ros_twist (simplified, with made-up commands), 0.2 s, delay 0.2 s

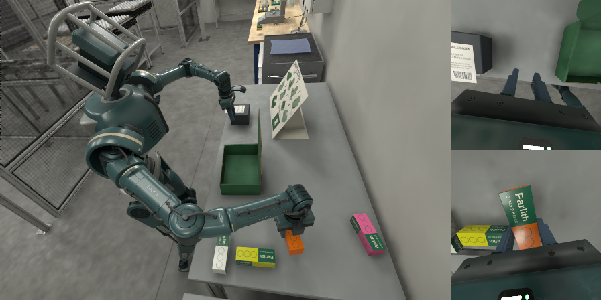R 556 -416 966, 0 0 -100, 100 1 0, 44. L 451 203 1041, 15 -3 -99, -35 -94 -2, 30. Base. Camera 378 -726 1701, 1 72 -69, 99 -11 -11

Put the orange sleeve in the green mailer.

right_twist: {linear: {x: -0.187, y: 0.164, z: 0.023}, angular: {x: -0.02, y: -0.03, z: -0.90}}
right_gripper: {position: 0.036}
left_twist: {linear: {x: 0.000, y: 0.000, z: 0.000}, angular: {x: 0.00, y: 0.00, z: 0.00}}
left_gripper: {position: 0.030}
cmd_vel: {linear: {x: 0.000, y: 0.000}, angular: {z: 0.00}}
